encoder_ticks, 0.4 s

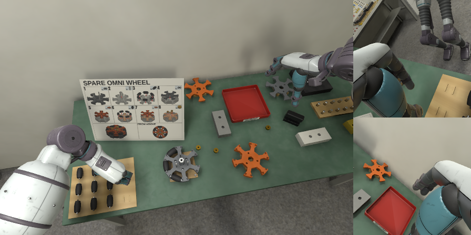R joints 104 62 -38 115 -112 98 -140, 704 -342 1104, 0 0 -100, 100 0 0, 119, tips 21 -14 152, 30 130 154, 6 130 155. L joints 125 58 -90 94 127 -92 -104, 677 287 916, 10 -9 -99, 75 66 2, 19, tips 21 -30 153, 23 -86 155, 9 -54 92. Torso joints 326. Base. Camera 397 148 1687, 48 -16 -86, -36 -93 -3
3232,2749,1611,3357,771,3163,458,119,21,-14,152,30,130,154,6,130,155,3472,2705,1021,3113,3496,1002,862,19,21,-30,153,23,-86,155,9,-54,92,326,0,0,2048

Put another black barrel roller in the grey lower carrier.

3231,2748,1611,3356,770,3164,458,119,21,-14,152,30,130,154,6,130,155,3460,2758,994,3058,3500,1109,1043,19,21,-30,153,23,-86,155,9,-54,93,326,0,0,2048
